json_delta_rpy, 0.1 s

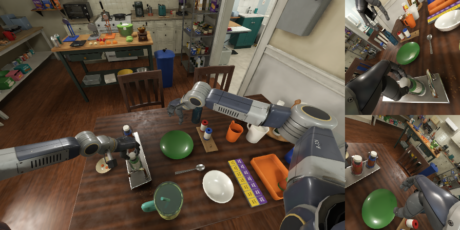R 573 -53 288, 0 0 -100, 85 53 0, 57, tips 15 11 124, 24 83 126, 6 83 125, -10 40 66, -22 39 60. L 446 169 177, 0 0 -100, -64 77 0, 23, tips 15 -27 124, 25 -65 125, 5 -66 126, -10 -41 57, -21 -41 52. Base. Camera 116 -6 776, 70 -5 -71, -7 -100 0

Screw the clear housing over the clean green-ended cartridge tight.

{"left": {"rotation": {"roll": 0.0, "pitch": -0.1, "yaw": -4.8}, "grip": 0.09}}
